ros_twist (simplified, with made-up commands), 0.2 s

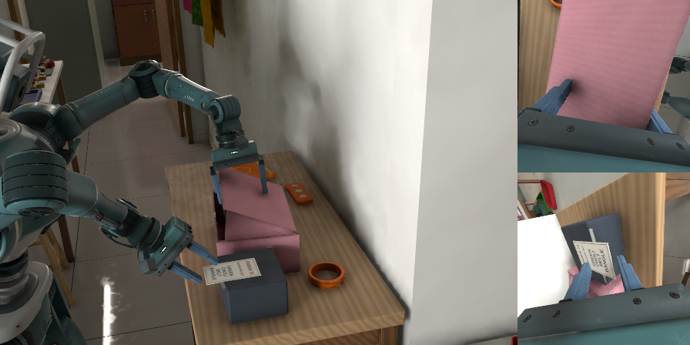R 460 -129 103, 71 14 -69, -68 -13 -72, 43. L 539 136 136, 15 -26 -96, -98 -15 -11, 100. Base. Camera 596 -1178 801, -1 91 -42, 100 -1 -5

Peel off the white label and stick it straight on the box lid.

right_twist: {linear: {x: 0.008, y: 0.000, z: -0.002}, angular: {x: 0.00, y: 0.00, z: 0.00}}
right_gripper: {position: 0.043}
left_twist: {linear: {x: -0.007, y: -0.004, z: -0.017}, angular: {x: -0.01, y: -0.16, z: -0.02}}
left_gripper: {position: 0.099}
cmd_vel: {linear: {x: 0.000, y: 0.000}, angular: {z: 0.00}}
